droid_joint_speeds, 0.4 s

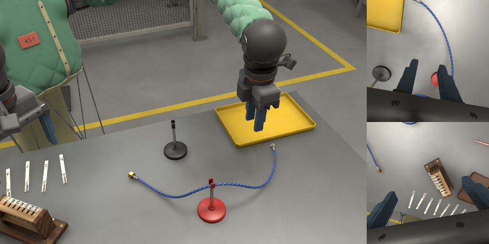R joints 120 61 -104 104 -74 99 -138, 728 -400 289, 0 0 -100, 0 -100 0, 110. L joints 102 16 -98 62 102 -91 99, 981 25 193, 0 0 -100, 81 -59 0, 34. Torso joints 582. Camera 1226 -543 714, -48 59 -65, 80 60 -5

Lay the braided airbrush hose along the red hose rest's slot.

[0.00, 0.00, 0.00, 0.00, 0.00, 0.00, 0.00, 0.00, 0.01, 0.07, 0.00, 0.06, 0.00, -0.01, 0.00, 0.69, 0.001]
